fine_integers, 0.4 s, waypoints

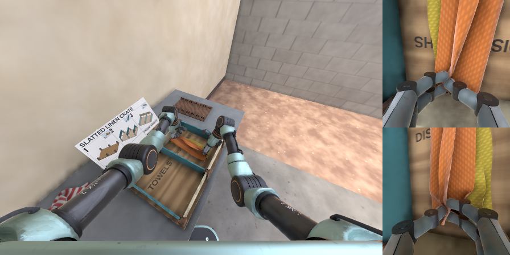R 538 -82 53, -17 39 -90, 81 -47 -36, 0, tips 0 -7 143, 12 8 145, -12 7 144. L 672 93 52, 13 -8 -99, -85 50 -15, 0, tips 0 5 142, 12 -5 144, -12 -6 145. Base. Head 0 48. Camera 131 0 732, 67 0 -74, 0 -100 0
53829,-8154,5333,-23714,-12890,-533,0,0,-725,14277,1151,813,14516,-1152,714,14449,67177,9288,5213,-15134,26547,-2037,0,0,474,14235,1152,-453,14417,-1151,-589,14451,0,0,0,-7,8380

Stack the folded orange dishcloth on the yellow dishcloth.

54111,-8421,5307,-23845,-12966,-533,31,0,-26,13826,1152,212,14165,-1151,263,14198,67472,9317,5188,-15154,26445,-2237,0,0,-25,13836,1152,-253,14167,-1151,-189,14152,-9,-11,-3,-7,8375
